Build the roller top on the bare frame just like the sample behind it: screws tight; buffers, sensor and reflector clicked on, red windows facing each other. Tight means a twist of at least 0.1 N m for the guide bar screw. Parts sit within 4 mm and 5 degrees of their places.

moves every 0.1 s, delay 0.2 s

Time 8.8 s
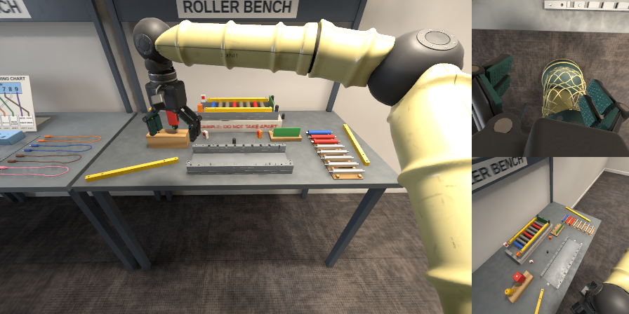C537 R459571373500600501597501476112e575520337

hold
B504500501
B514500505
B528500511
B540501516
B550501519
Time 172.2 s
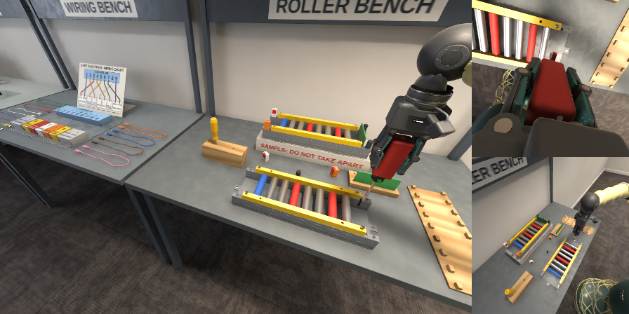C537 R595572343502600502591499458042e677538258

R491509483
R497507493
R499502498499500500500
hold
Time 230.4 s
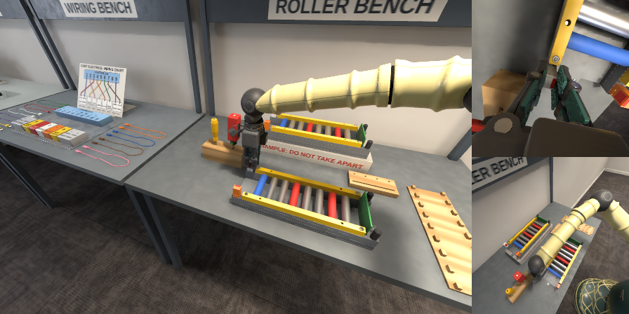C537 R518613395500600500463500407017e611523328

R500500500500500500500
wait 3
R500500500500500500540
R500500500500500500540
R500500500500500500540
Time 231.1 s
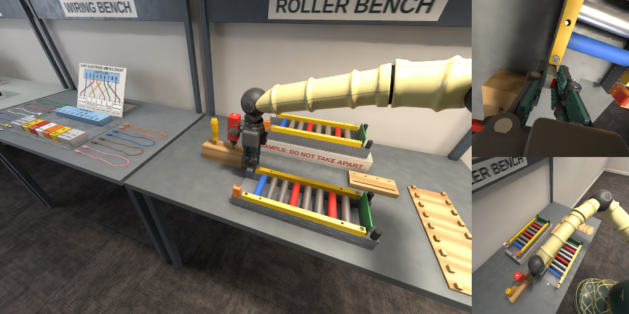C537 R517613395500600500463500407017e611523327

R500500500500500500540
R499500500500500500540
R499499500500500500538
hold
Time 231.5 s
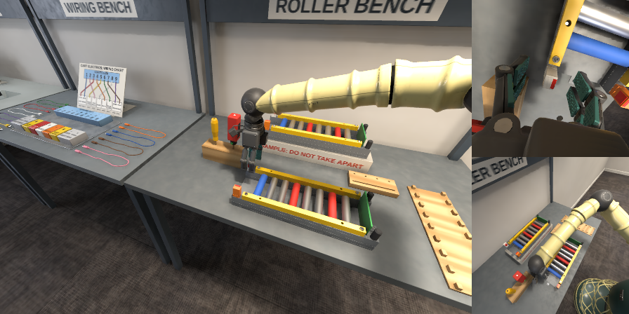C537 R518613395500600500463500407085e611523327

R500500500
R500497500
R500488500
R500475499
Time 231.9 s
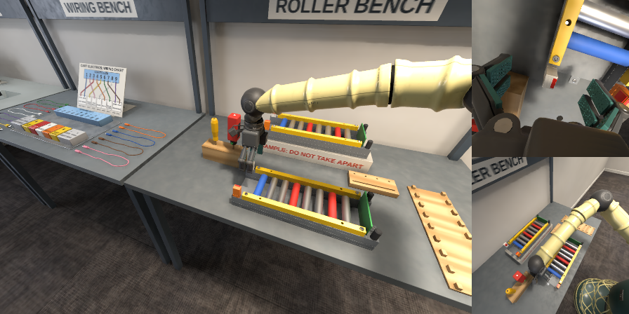C537 R517613395500600500463500407112e611523328

R499462500
R498453501
R496447504
R493446507
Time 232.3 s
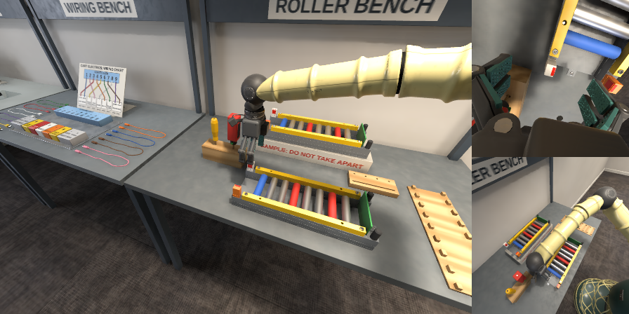C537 R517601395500600500463500407112e611519325

R487448512
R480461517
R473484523
R474506523
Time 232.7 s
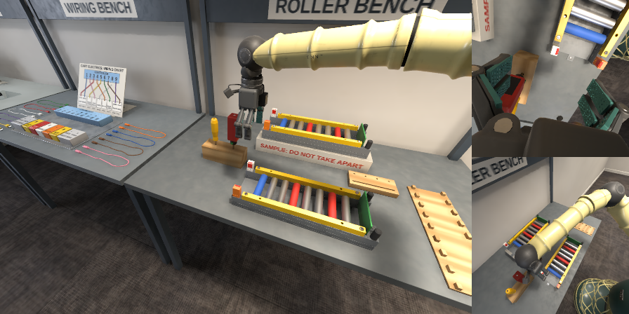C537 R513578399500600500463500407112e607511322

R483517515
R493516506
R499510501
hold
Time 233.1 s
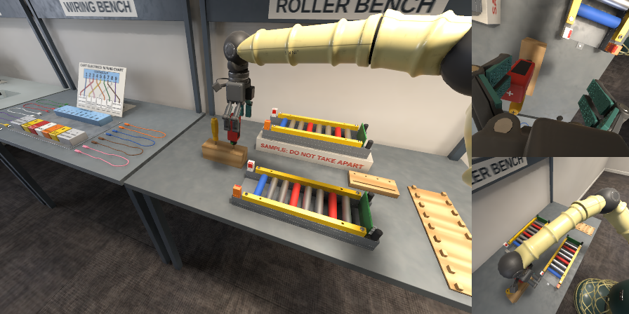C537 R505579406500600500463500407112e596513328

hold
hold
hold
R499506499
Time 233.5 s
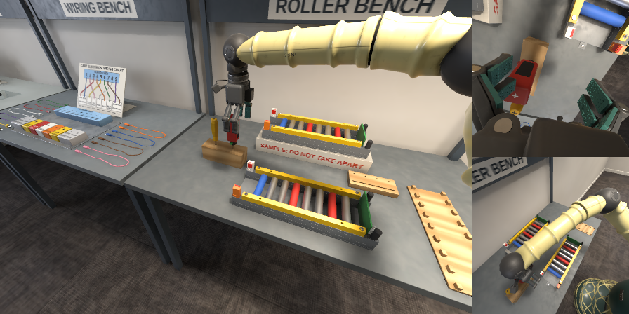C537 R504580407500600502463502407110e596513328

hold
hold
R500506499
hold
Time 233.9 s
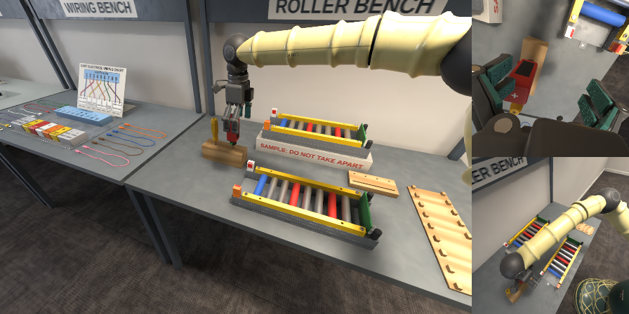C537 R504580407500600502463502407111e596513328

hold
hold
hold
hold
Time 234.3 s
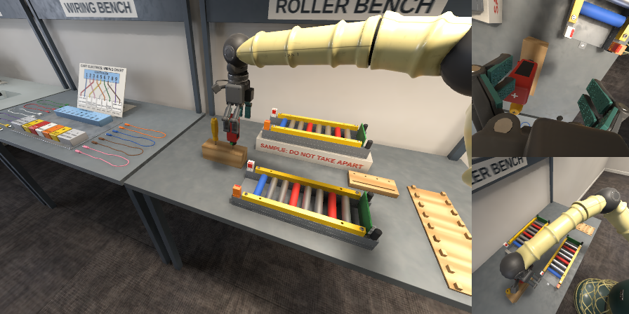C537 R504580407500600502463502407111e596513328

hold
hold
hold
hold
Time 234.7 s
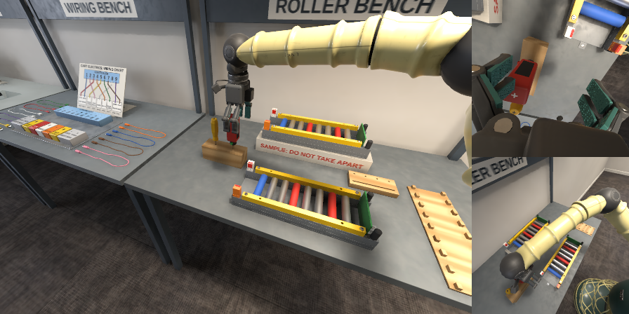C537 R504580407500600502463502407111e596513328

hold
hold
hold
hold
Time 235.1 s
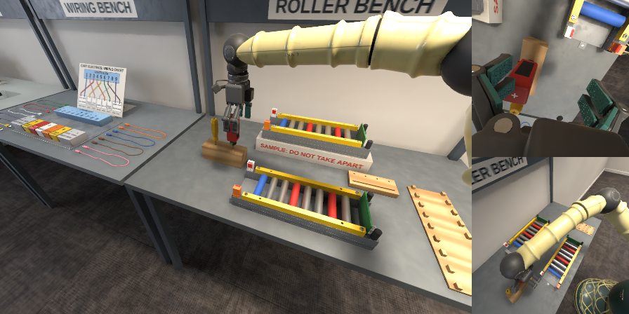C537 R504580407500600502463502407111e596513328

hold
hold
hold
hold
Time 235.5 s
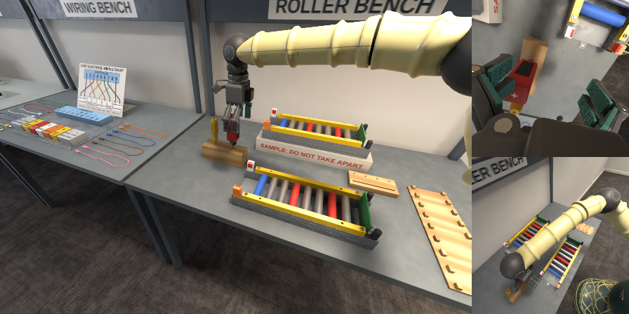C537 R504580407500600502463502407111e596513328

hold
hold
hold
hold
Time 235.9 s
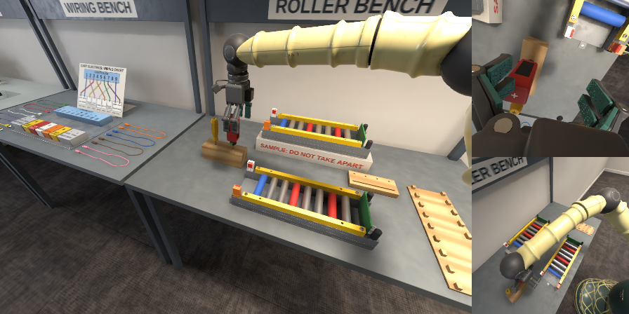C537 R504580407500600502463502407111e596513328

hold
hold
hold
hold
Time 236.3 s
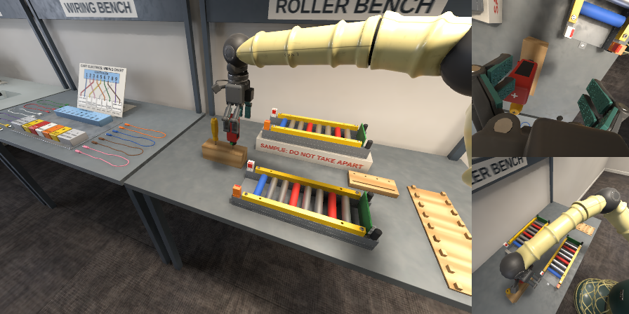C537 R504580407500600502463502407111e596513328

hold
hold
hold
hold
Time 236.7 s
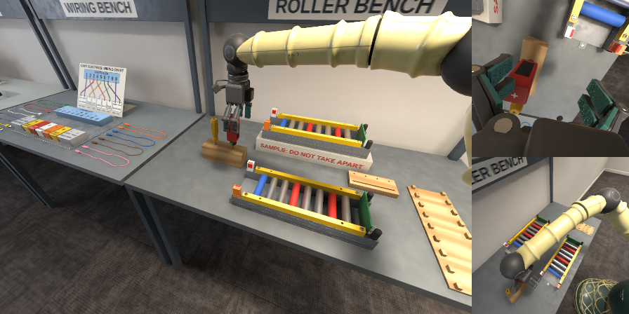C537 R504580407500600502463502407111e596513328

hold
hold
hold
hold
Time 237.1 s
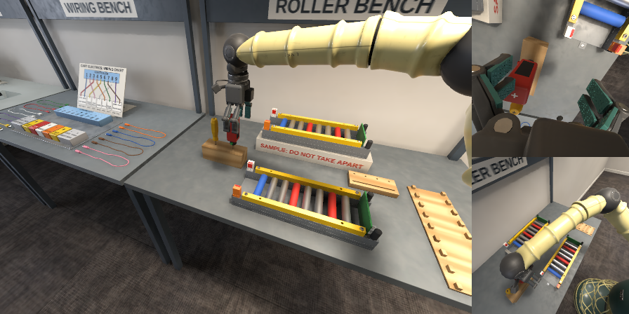C537 R504580407500600502463502407111e596513328

hold
hold
hold
hold
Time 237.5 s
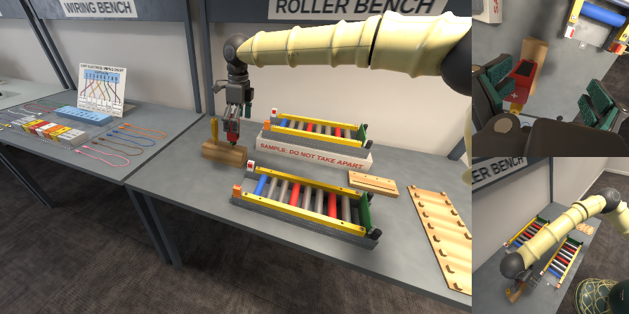C537 R504580407500600502463502407111e596513328

hold
hold
hold
hold
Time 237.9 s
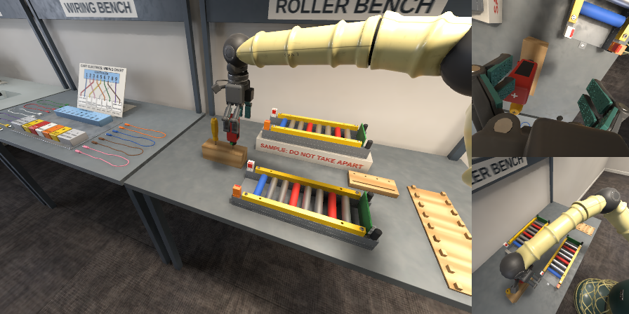C537 R504580407500600502463502407111e596513328

hold
hold
hold
hold
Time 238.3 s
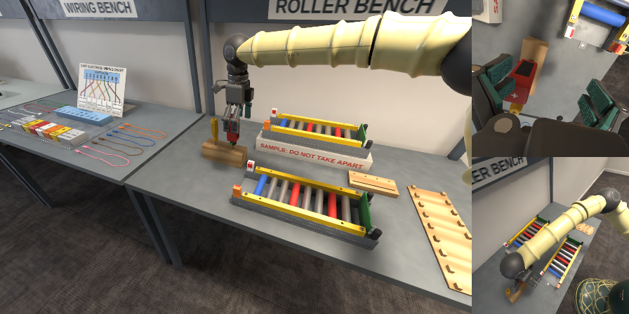C537 R504580407500600502463502407111e596513328

hold
hold
hold
hold
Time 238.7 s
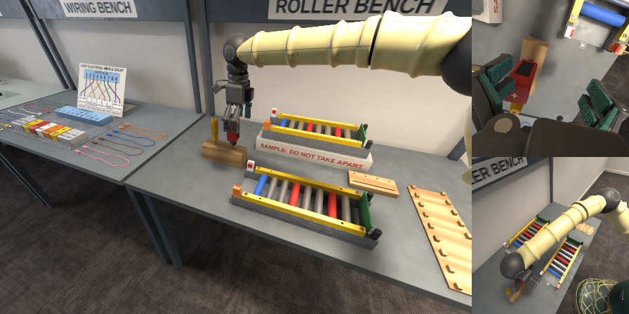C537 R504580407500600502463502407111e596513328

hold
hold
hold
hold
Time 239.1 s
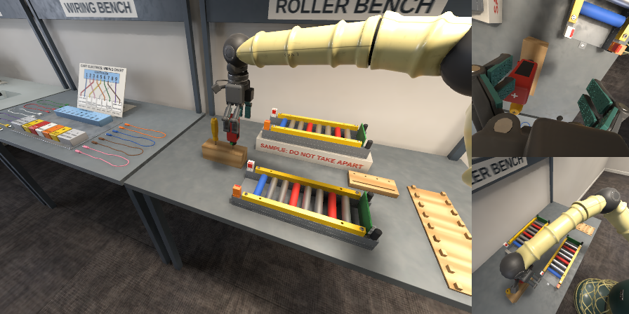C537 R504580407500600502463502407111e596513328

hold
hold
hold
hold
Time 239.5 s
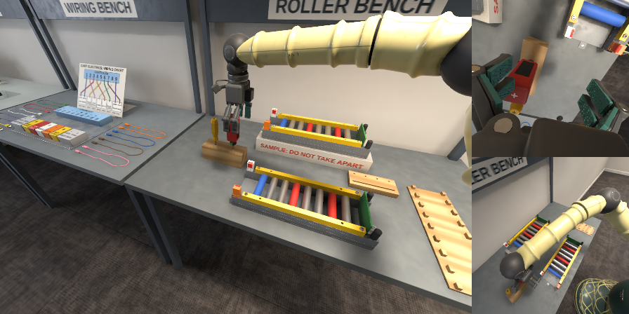C537 R504580407500600502463502407111e596513328

hold
hold
hold
hold
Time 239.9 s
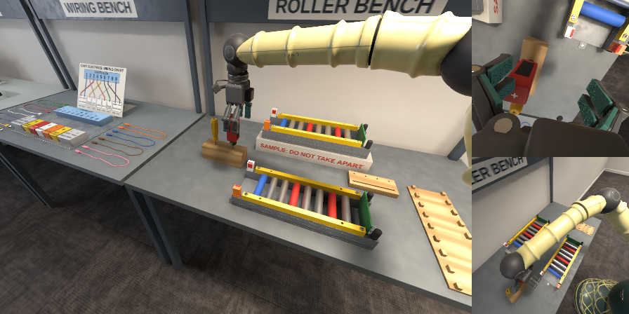C537 R504580407500600502463502407111e596513328

hold
hold
hold
hold
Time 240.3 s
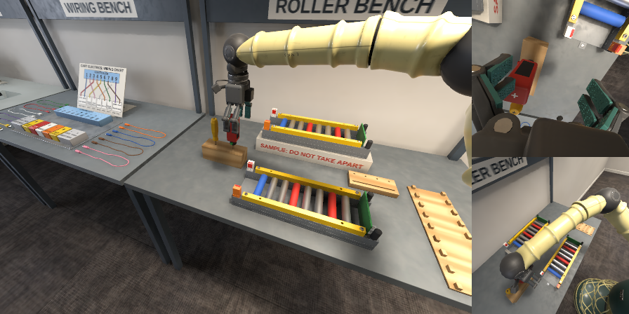C537 R504580407500600502463502407111e596513328

hold
hold
hold
hold
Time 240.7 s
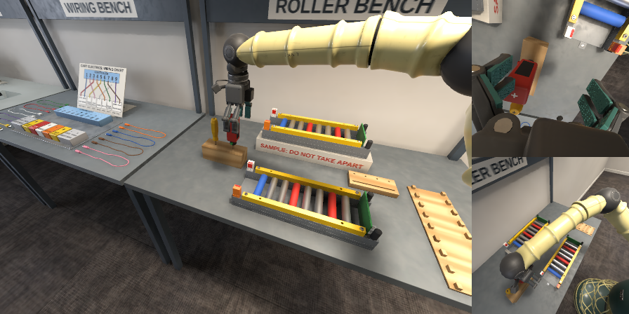C537 R504580407500600502463502407111e596513328

hold
hold
hold
hold
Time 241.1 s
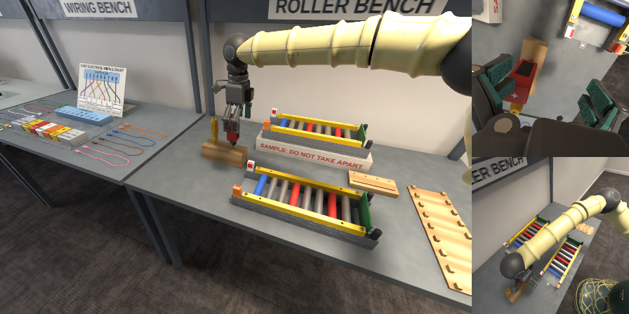C537 R504580407500600502463502407111e596513328

hold
hold
hold
hold
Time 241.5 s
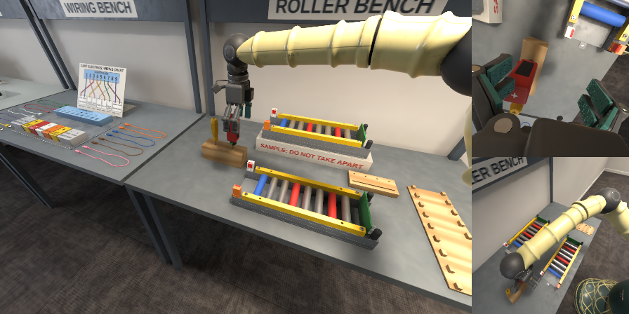C537 R504580407500600502463502407111e596513328

hold
hold
hold
hold
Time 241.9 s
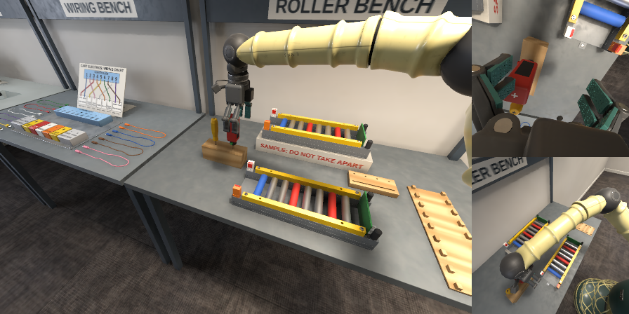C537 R504580407500600502463502407111e596513328

hold
hold
hold
hold
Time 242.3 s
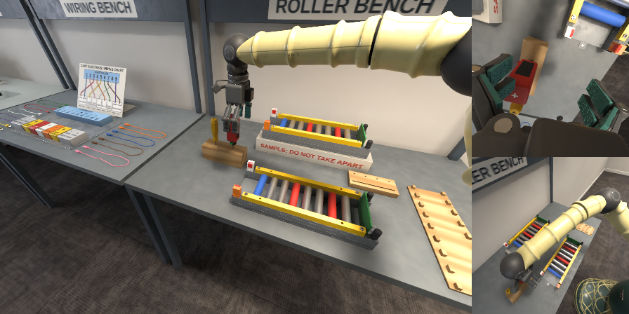C537 R504580407500600502463502407111e596513328

hold
hold
hold
hold
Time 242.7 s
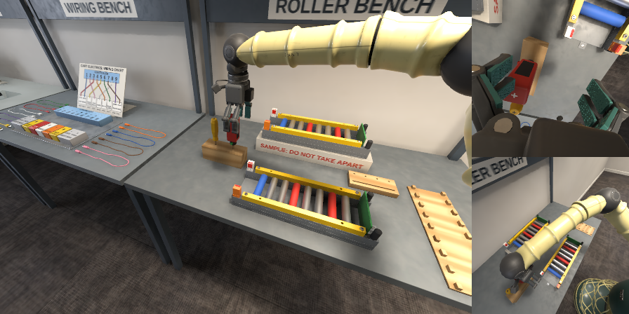C537 R504580407500600502463502407111e596513328

hold
hold
hold
hold
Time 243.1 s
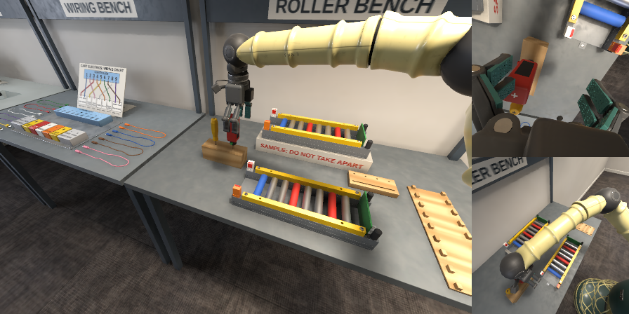C537 R504580407500600502463502407111e596513328

hold
hold
hold
hold
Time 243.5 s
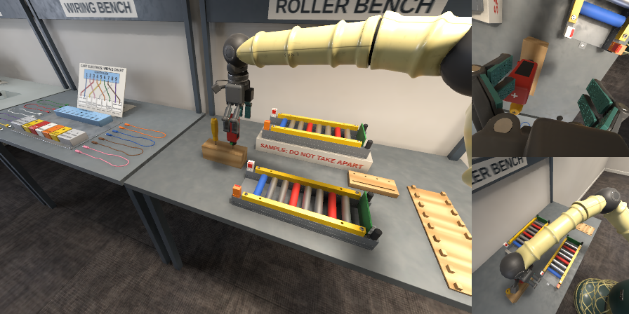C537 R504580407500600502463502407111e596513328

hold
hold
hold
hold
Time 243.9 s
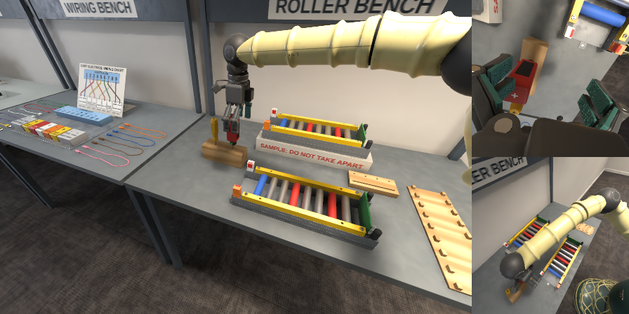C537 R504580407500600502463502407111e596513328

hold
hold
hold
hold
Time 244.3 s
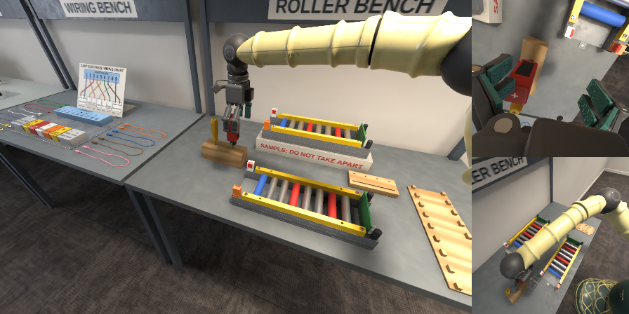C537 R504580407500600502463502407111e596513328

hold
R500500499
R500493499
R500488500
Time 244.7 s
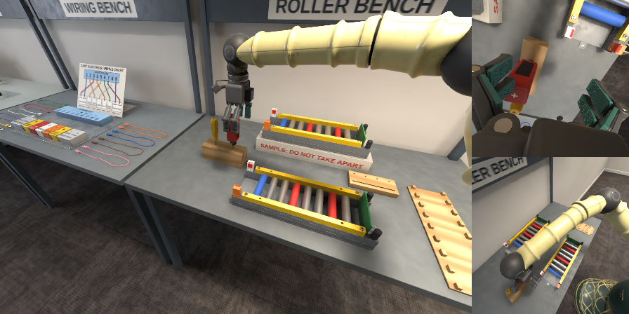C537 R504580407500600502463502407111e596513328

R501485500
R502486498
R503487495
R505488493
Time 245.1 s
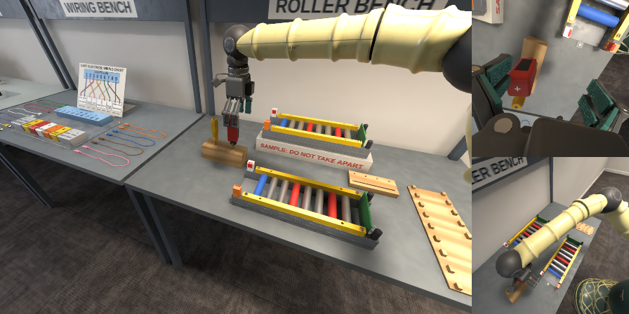C537 R505574407500600500463500407112e595512327

R507488492
R507490491
R507492490
R507492490
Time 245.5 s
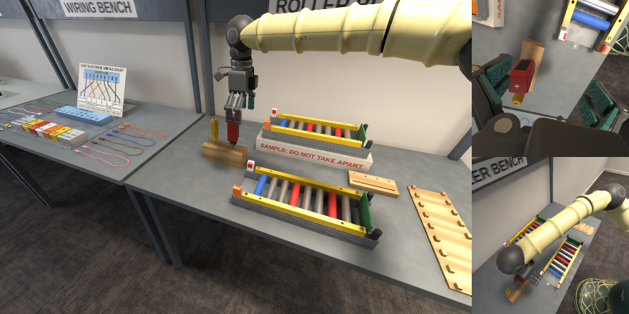C537 R507569404500600500463500407112e597509325

R508491490
R508491490
R507492489
R507492490
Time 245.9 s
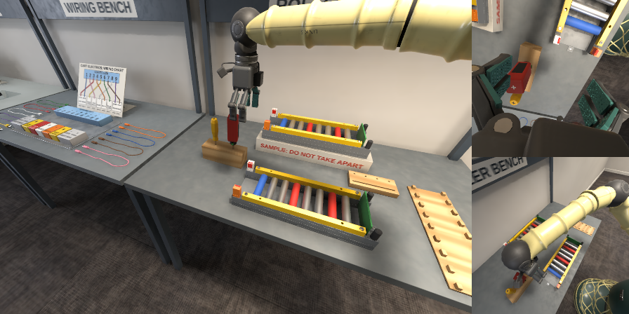C537 R510566399500600501463500407112e601507322

R507492491
R504495495
R501498498
hold
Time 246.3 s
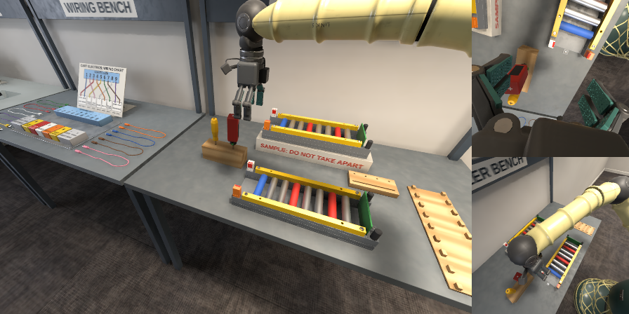C537 R514562395500600500463500407112e605505318

hold
hold
hold
hold
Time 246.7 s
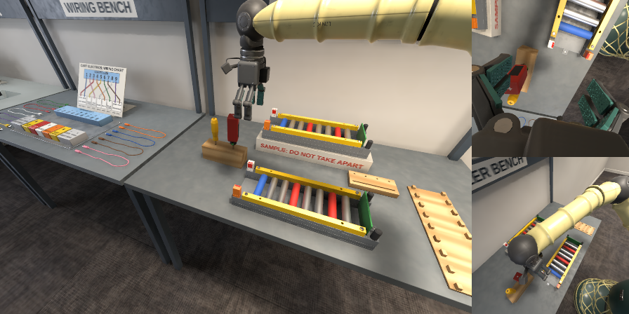C537 R514562395500600500463500407112e606504318

hold
hold
hold
hold
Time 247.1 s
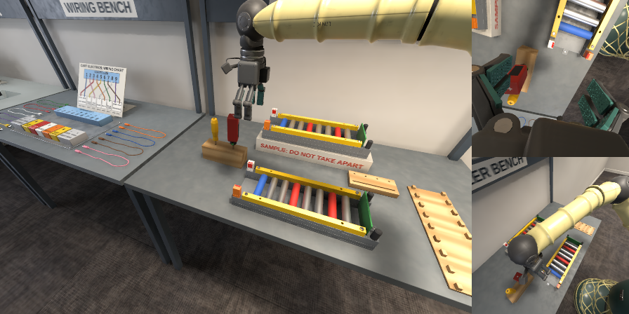C537 R514562395500600500463500407112e606504318

hold
hold
hold
hold
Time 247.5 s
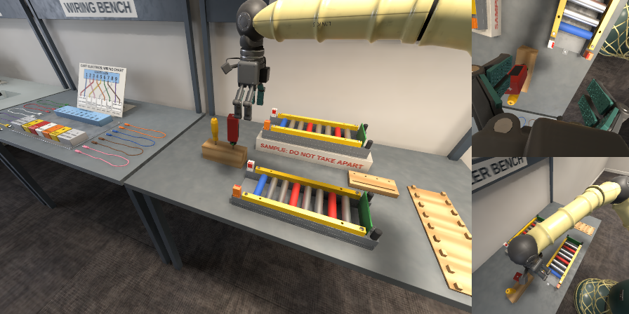C537 R514562395500600500463500407112e606504318

done
